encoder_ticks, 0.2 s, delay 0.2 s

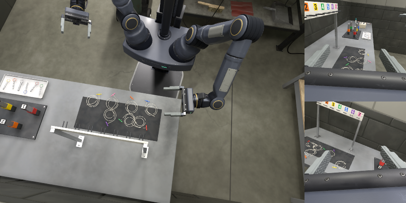R joints 48 -5 -38 130 71 93 11, 277 -394 284, 94 34 -7, 34 -86 39, 110. L joints 13 26 -7 108 75 77 42, 478 130 261, 30 -95 -7, -96 -30 1, 110. Torso joints 502. Base. Camera 771 117 1069, -32 -6 -95, -29 96 4
2593,1990,1611,3524,2854,3106,2172,110,2194,2338,1966,3280,2900,2921,2526,110,502,0,0,2048

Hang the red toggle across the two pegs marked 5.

2592,1985,1613,3527,2853,3102,2173,110,2197,2339,1965,3279,2899,2925,2526,110,502,7,-39,1994
